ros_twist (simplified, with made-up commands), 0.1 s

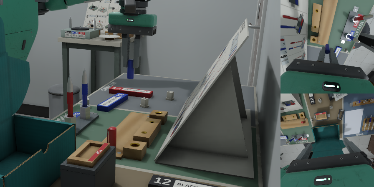R 442 -409 1140, 0 0 -100, 0 -100 0, 110. L 505 -28 975, -1 -1 -100, -100 0 1, 15. Camera 737 -879 1156, -22 93 -28, 97 25 4

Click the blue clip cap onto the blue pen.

right_twist: {linear: {x: 0.000, y: 0.000, z: 0.000}, angular: {x: 0.00, y: 0.00, z: 0.00}}
right_gripper: {position: 0.110}
left_twist: {linear: {x: -0.063, y: -0.026, z: 0.046}, angular: {x: -0.05, y: 0.01, z: -2.10}}
left_gripper: {position: 0.000}
